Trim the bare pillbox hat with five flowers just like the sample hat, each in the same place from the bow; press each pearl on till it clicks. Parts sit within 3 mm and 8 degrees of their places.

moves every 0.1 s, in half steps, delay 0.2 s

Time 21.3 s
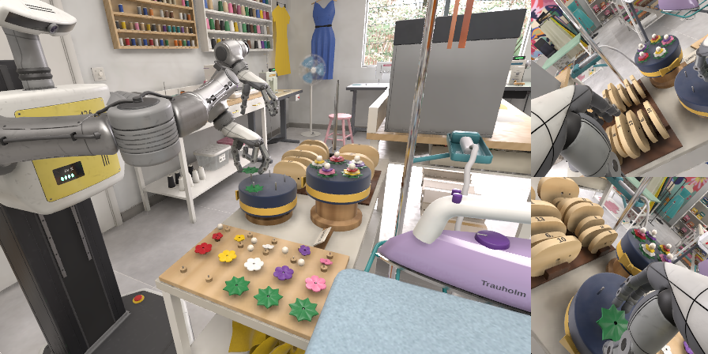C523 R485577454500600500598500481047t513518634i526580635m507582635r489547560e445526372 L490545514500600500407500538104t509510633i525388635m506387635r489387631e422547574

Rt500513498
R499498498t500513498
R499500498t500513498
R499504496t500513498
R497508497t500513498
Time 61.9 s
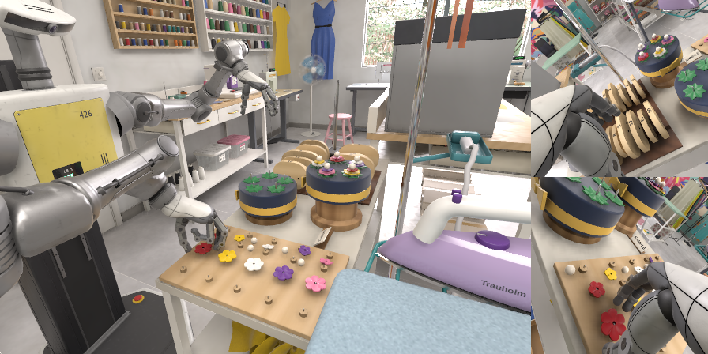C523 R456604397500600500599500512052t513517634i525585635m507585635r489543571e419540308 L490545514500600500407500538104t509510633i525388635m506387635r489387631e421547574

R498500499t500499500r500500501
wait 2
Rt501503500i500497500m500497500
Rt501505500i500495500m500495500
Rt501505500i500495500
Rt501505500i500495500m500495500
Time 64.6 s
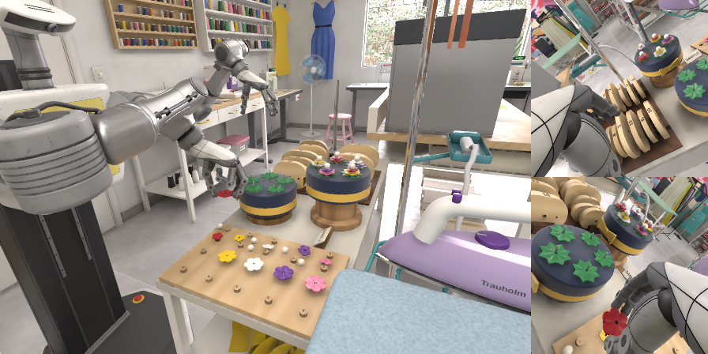C523 R473577422499600500600501500035t514525634i526576636m507576635r489547560e437523335 L490545514500600500407500537104t509510633i525388635m506387635r489387631e421547574

R557480583501508498500t501512498e530492596
R558484586501508496500t501512497e526498602
R558490586501510496500t501512497e521502604
R559494584501510496500t501512497
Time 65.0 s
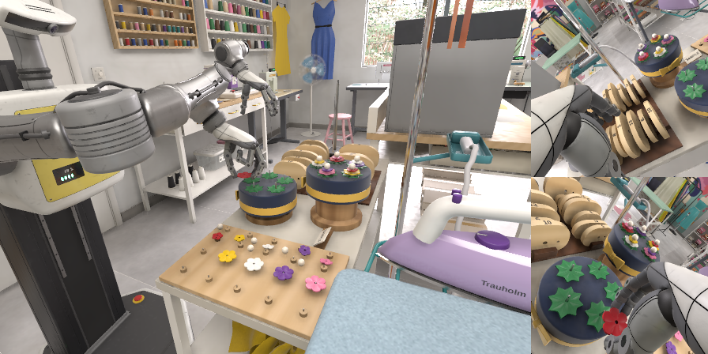C523 R484573440498600500600502494035t514525634i526576636m507576635r489547560e443520355 L490545514500600500407500537104t509510633i525388635m506387635r489387631e422547574

R552504578501510496500t500512498
R545510567501508496500t500512498
R535514552501508496500t500512498
R522518532501508496500t500512498i499493498e499498554
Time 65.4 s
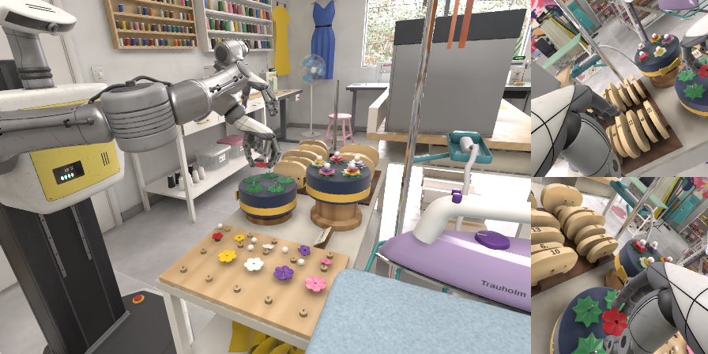C523 R495573456498600499599502487035t514525634i526576636m507576635r489547560e445520375 L490545515500600500407500537104t509510633i525388635m506387635r489387631e421547574

R512518516t500512497e497492530
R503514503t500512498e499488516
R501506498t501513498e499494504
R499500498t500513498e499494504
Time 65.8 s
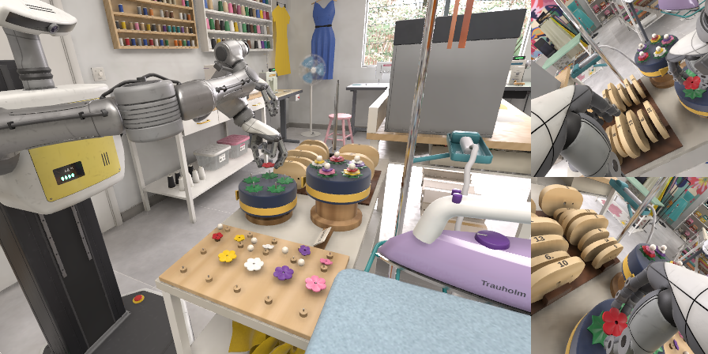C523 R499577461499600500599501483035t514524634i526576635m507576635r489547560e445519382 L490545514500600500407500537104t509510633i525388635m506387635r489387631e422547574

Rt500513498e500500506
Rt500513498
Rt500513497
Rt500513497
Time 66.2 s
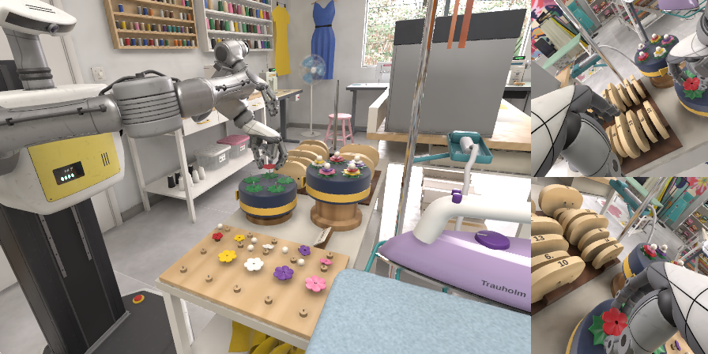C523 R499577461500600500599500483035t514524634i526576635m507576635r489547560e445518382 L490545514500600500407500538104t509510633i525388635m506387635r489387631e422547574

R499502498t500513497e499496504
R499504498t500512497e498490506
R498506499t500512497e498490508
R496508499t500513498e498490508
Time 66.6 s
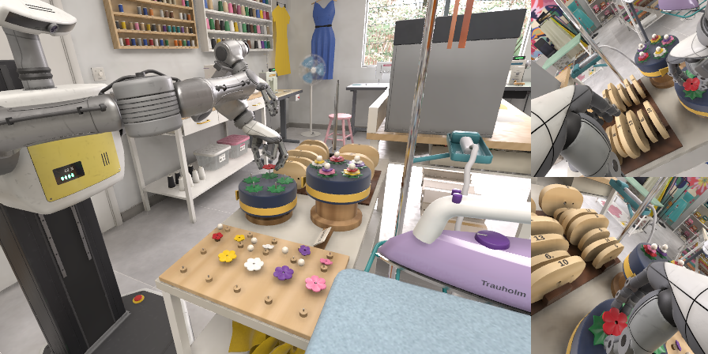C523 R499578461500600500599500484035t514525634i526576635m507576635r489547560e445516382 L490545514500600500407500537104t509510633i525388635m506387635r489387631e422547574

R496508499t500513498e498490508
R499508498t500513498e499494510
R498508499t500513497e499496510
R496508499t500513497e499496510
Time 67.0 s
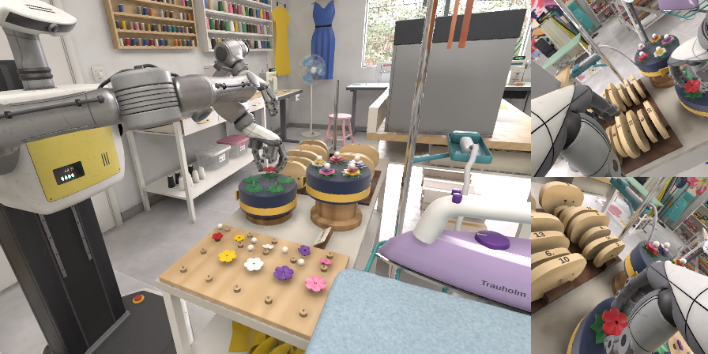C523 R499580461500600500599500484035t514524634i526576635m507576635r489547560e444514383 L490545514500600500407500537104t509510633i525388635m506387635r489387631e422547574

R496508499t500513497e499496510
R496506499t500512497e499496510
Rt500512497e500498508
Rt500513498
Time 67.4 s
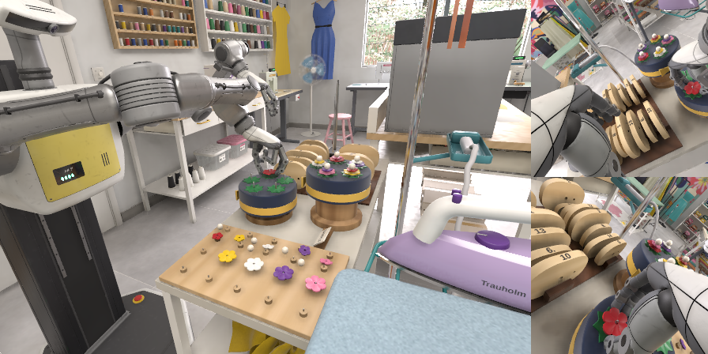C523 R499582461500600500599500483035t514525634i526576635m507576635r489547560e444513384 L490545514500600500407500537104t509510633i525388635m506387635r489387631e422547574

Rt500513498
Rt500513498
Rt500506499i500497500m500498500
Rt500500499i500499500m500499500
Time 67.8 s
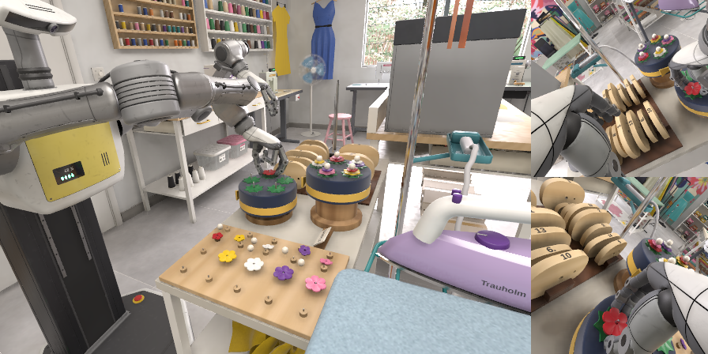C523 R499582461500600500599500484035t514524634i526576635m507576635r489547560e444512384 L490545514500600500407500538104t509510633i525388635m506387635r489387631e422547574

Rt500499500i500501500m500501500
hold
Rt500499500i500501500m500501500
Ri500501500m500502500
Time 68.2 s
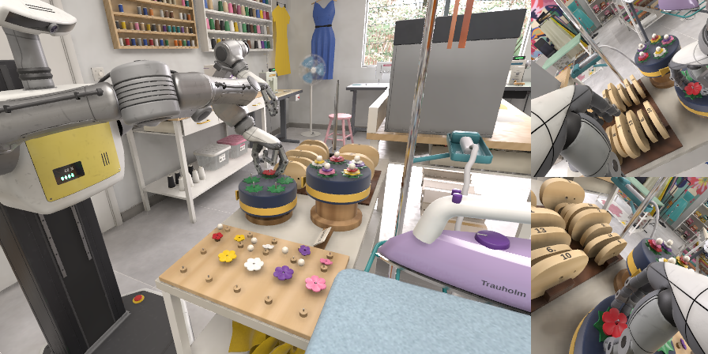C523 R499582461500600500599500484039t514522634i526577635m507577635r489547560e444512384 L490545514500600500407500537104t509510633i525388635m506387635r489387631e422547574

Rt499496500i500505500m500505500
Rt499496500i500506500m500506500r500498505
hold
Rr500499506
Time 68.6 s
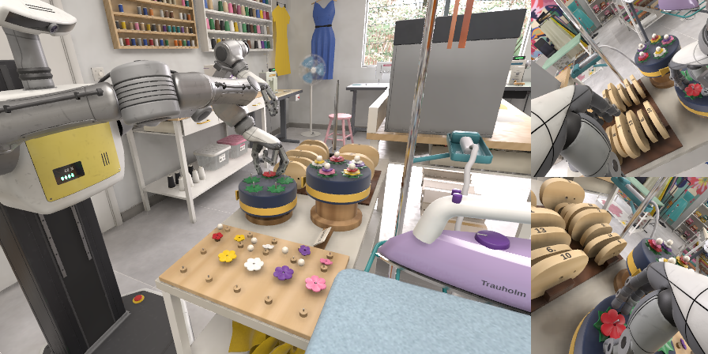C523 R499582461500600500599500484048t513519634i526582636m507582635r489546563e444512384 L490545514500600500407500537104t509510633i525388635m506387635r489387631e422547574

Rr500499506
Rr500499505
R498492499r500498504
R498482499r500499502e498488508
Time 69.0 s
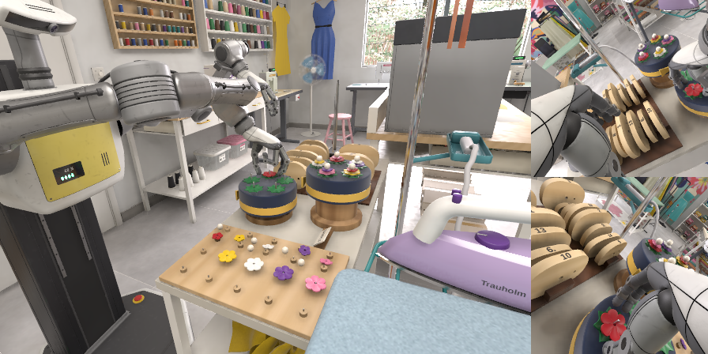C523 R499582461500600500599500484050t513518634i526583635m507583635r489544569e444512384 L490545514500600500407500537104t509510633i525388635m506387635r489387631e422547574

R493472488500502500500e495474494
R486466469500504500500
R477468443500506500500
R469474422500506500500
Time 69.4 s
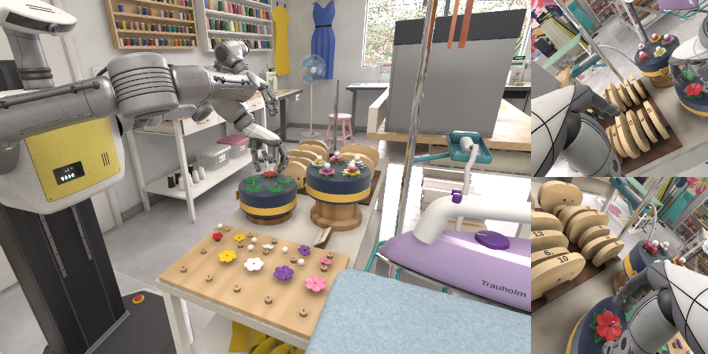C523 R498578458500600500598500482050t513518634i526583635m507583635r489543571e443508382 L490545515500600500407500538104t509510633i525388635m506387635r489387631e422547574

R461482405499506502500
R458488396499508502500
R455496391499508502500
R456504389499508502500
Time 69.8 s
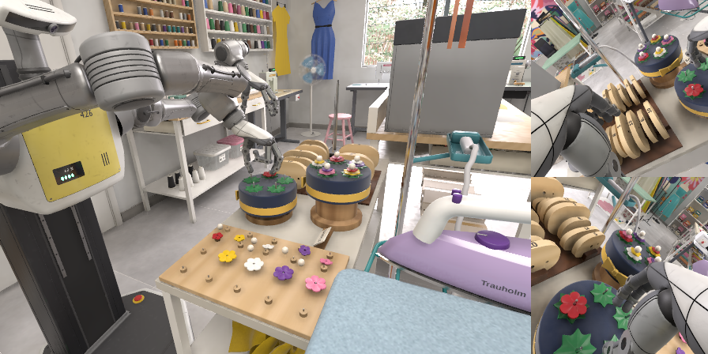C523 R492574441500600500598500478050t513518634i526583635m507583635r489543571e442502364 L490545514500600500407500538104t509510633i525388635m506387635r489387631e422547574

R456510389499506502500
R456514389499506502500
R456522389498508501500
R457530391498508501500
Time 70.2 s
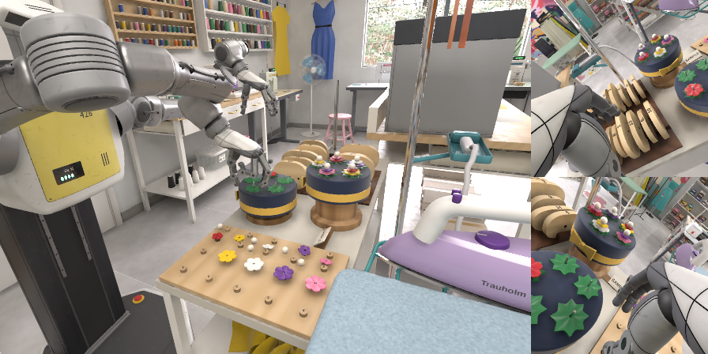C523 R482576416501600501596500473050t513518634i526583635m507583635r489543571e436499344 L490545514500600500407500538104t509510633i525388635m506387635r489387631e421547574

R459540398498506501500
R460554403499506502500
R466562419499506502500
R474566438499506502500
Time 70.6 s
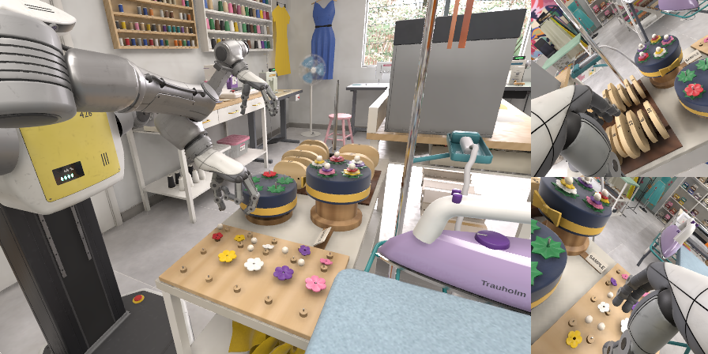C523 R475586395500600501595500468050t513518634i526583635m507583635r489543571e429502326 L490545514500600500407500538104t509510633i525388635m506387635r489387631e421547574

R484560462498506501500
R491548481
R494534492
R497520497
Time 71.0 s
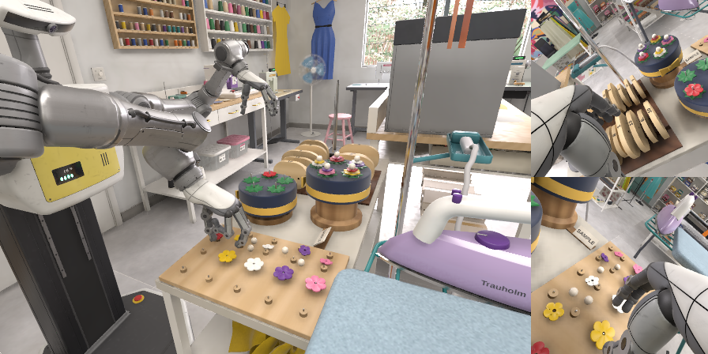C523 R472596388500600500594500466050t513518634i526583635m507583635r489543571e427509320 L490545514500600500407500538104t509510633i525388635m506387635r489387631e421547574

R498508499
hold
hold
hold
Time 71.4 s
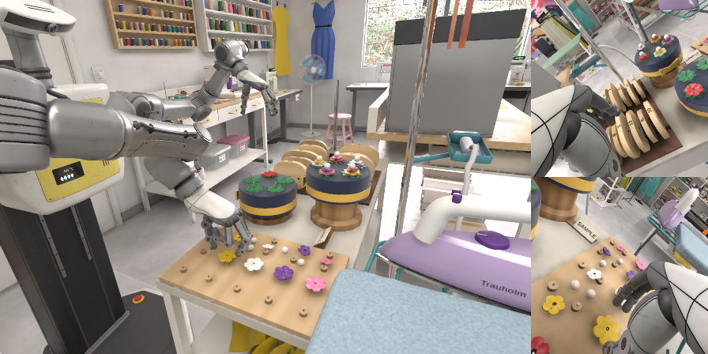C523 R472599388500600500594500466050t513518634i526583635m507583635r489543571e428511321 L490545514500600500407500538104t509510633i525388635m506387635r489387631e421547574

R496508501
R494518500
R494524500
R496522499
R498516499
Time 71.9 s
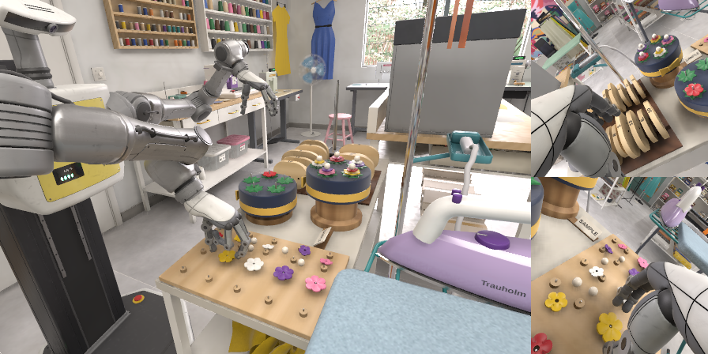C523 R472602388500600500594500466050t513518634i526583635m507583635r489543571e429513321 L490545514500600500407500538104t509510633i525388635m506387635r489387631e421547574

R498510499
hold
hold
hold
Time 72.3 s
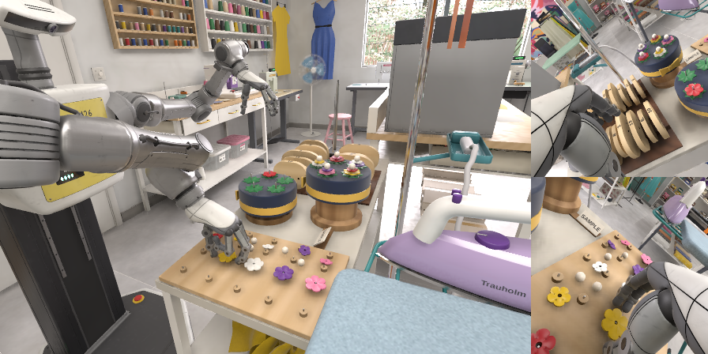C523 R472605388500600500594500466050t513518634i526583635m507583635r489543571e429515321 L490545514500600500407500538104t509510633i525388635m506387635r489387631e421547574

Rt501504500i500496500m500497500
Rt501505500i500495500m500495500
Rt501505500i500495500
Rt501505500i500495500m500495500
Rt501504500i500495500m500495500
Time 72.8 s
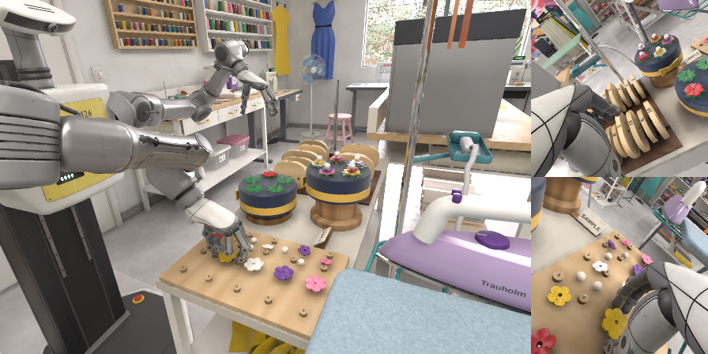C523 R472605388500600500594500466041t514522634i526579635m507579635r489543571e429515321 L490545514500600500407500537104t509510633i525388635m506387635r489387631e421547574

Rt501504500i500495500m500495500
Rt500501500i500499500m500499500
Rt501507498i499498499m500499499r500500499
Rt501512497i499496498m500497498r500500497
Rt501514497i499494498m500495498
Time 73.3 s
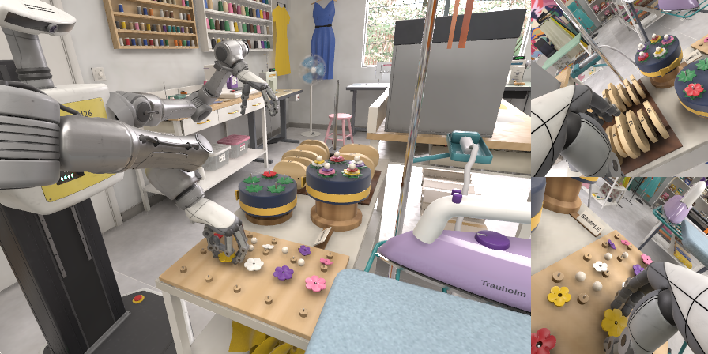C523 R472605388500600500594500466037t514523635i526576636m507576635r489543571e429515321 L490545514500600500407500538104t509510633i525388635m506387635r489387631e421547574

R498494499t501512498i499493499r500500497
R498482499t501511498m500494499r500500497
R501466502500498500500t500511498r500500497
R507450511500494500500t500511498r500500497
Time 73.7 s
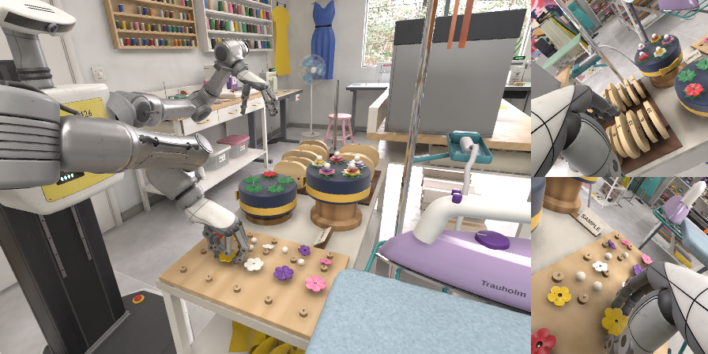C523 R472604388500600500594500466034t515526634i526576635m507576635r489543568e429514321 L490545514500600500407500538104t509510633i525388635m506387635r489387631e421547574

R517440528502488501500t500512497r500501497
R531436549502482501500t500512497m500495498r500501497
R545438567500478500500t500512497r500501497
R553442580500476500500t500512497r500501498
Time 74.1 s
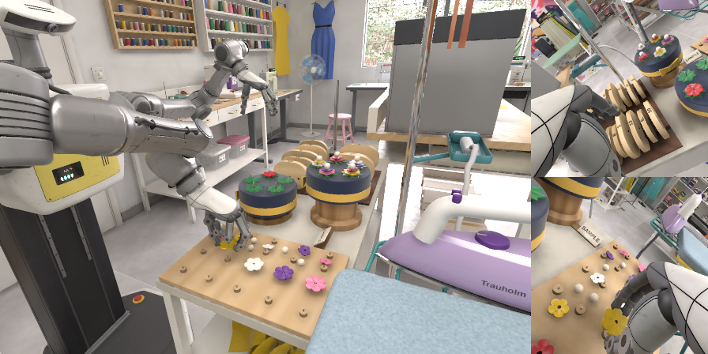C523 R474594392499600500596501471034t514525634i526576636m507576635r489544564e429508323 L490545514500600500407500537104t509510633i525388635m506387635r489387631e421547574

R557448588501476498500t500512498
R559452590502476499500t500512498r500502499
R561458591502476499500t500512498
R562462593502474499500t500512498
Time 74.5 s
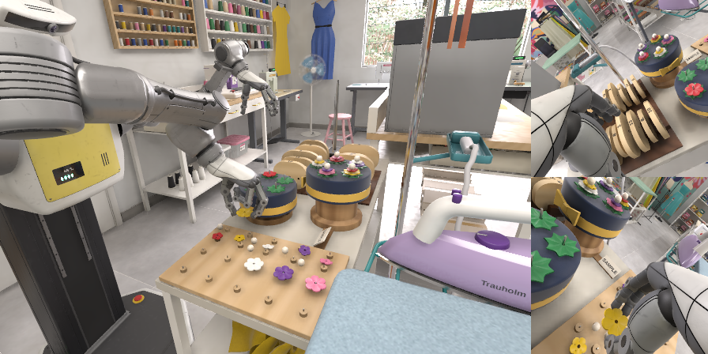C523 R485583409499600499599501487034t514525634i526576636m507576635r489545561e435504336 L490545515500600500407500537104t509510633i525388635m506387635r489387631e421547574

R557470588501476498500t500512498
R550478577501478498500t500512498
R539488559503480497500t500512498
R526498539503482497500t500512497
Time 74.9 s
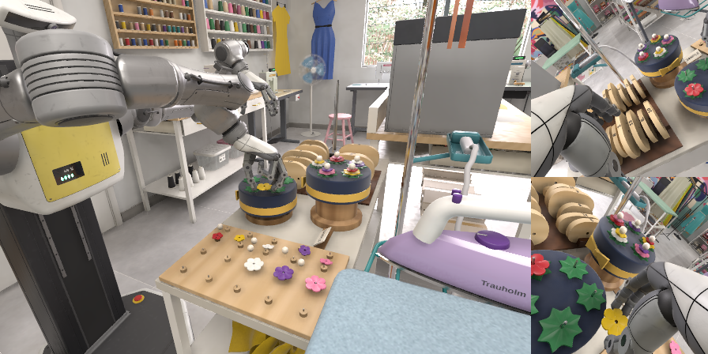C523 R498576428498600499600502504034t514525634i526576636m507576635r489547560e440505350 L490545514500600500407500537104t509510633i525388635m506387635r489387631e421547574

R513506519502488499500t500512497
R505508506t500512497
Rt500512498
R496502499501500498500t500512498
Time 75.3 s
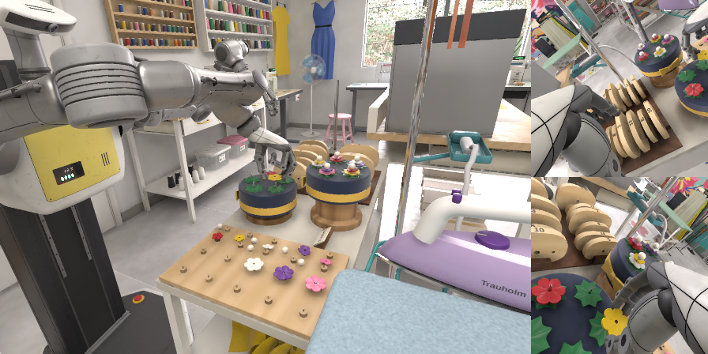C523 R503576435499600500599501515034t514525634i526576636m507576635r489547560e441508354 L490545514500600500407500537104t509510633i525388635m506387635r489387631e422547574

R496500499t500512498
Rt500512497
Rt500512497
R498500499t500512497
